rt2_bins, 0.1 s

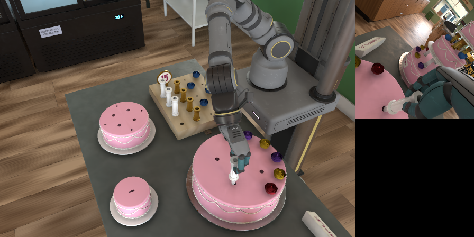R 416 335 952, 0 0 -100, 13 99 0, 9, tips 13 27 104, 20 46 105, 5 50 105. Base. Camera 733 697 1571, -29 -65 -70, -91 42 -2

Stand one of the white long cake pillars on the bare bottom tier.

0 127 128 126 128 128 128 255 128 128 128 128 128 128 128 128 128 128 128 128
